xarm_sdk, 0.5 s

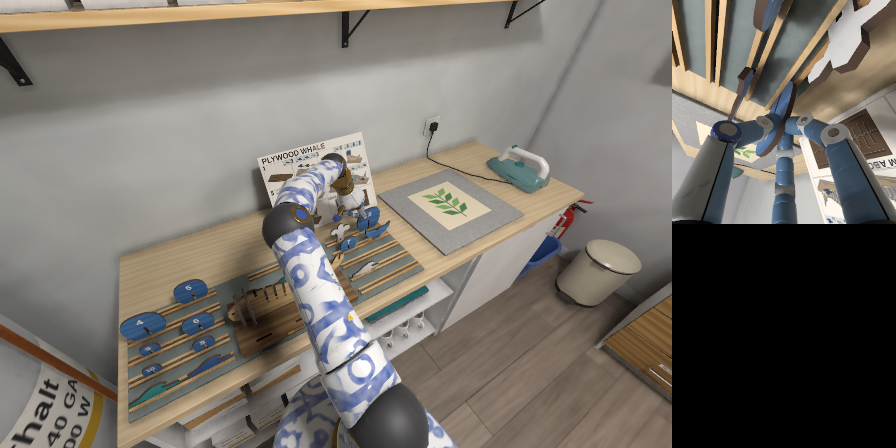R 609 -328 97, 0 -43 -90, 100 0 0, 1, tips 0 -11 146, 5 5 144, -5 5 145. Base. Camera 12 110 730, 64 -36 -68, -50 -87 0
arm.set_servo_cartesian([609.2, -328.2, 97.0, 179.8, 25.3, 89.8])
arm.set_gripper_position(5)
arm.move_thumb(0.0, -11.4, 146.2)
arm.move_index(5.0, 4.6, 144.4)
arm.move_middle(-5.2, 4.6, 145.4)
base.move(0.0, 0.0, 0.0)

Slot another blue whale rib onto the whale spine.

arm.set_servo_cartesian([609.3, -328.2, 97.2, 179.7, 25.3, 89.8])
arm.set_gripper_position(238)
arm.move_thumb(0.0, 19.7, 123.4)
arm.move_index(-27.9, -16.1, 110.8)
arm.move_middle(27.8, -16.5, 110.4)
